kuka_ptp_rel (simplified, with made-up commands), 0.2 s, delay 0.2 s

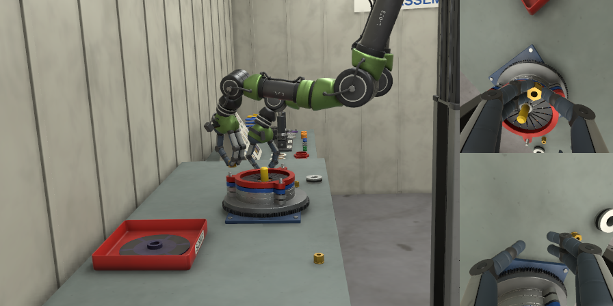R joints 6 -3 90 16 -55 152, 487 -241 81, -8 -3 -100, -95 -29 8, 34, tips 0 -26 146, 12 25 146, -12 25 146. L joints -17 14 85 12 -69 156, 562 60 170, -11 9 -99, 77 -62 -14, 11, tips 0 14 144, 12 -12 145, -12 -16 146. Torso joints 841. Base. Camera 336 1608 519, 14 -97 -20, -99 -13 -6

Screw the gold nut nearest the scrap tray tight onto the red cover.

R: PTP_REL {A1 -0.03, A2 -0.05, A3 0.08, A4 -0.03, A5 0.00, A6 0.04}
R: GRIP(33.6)
L: PTP_REL {A1 -0.69, A2 0.79, A3 -2.99, A4 -0.22, A5 2.28, A6 0.39}
L: GRIP(0.0)
L: SET_index({index_x 0.0, index_y -0.9, index_z -0.9})
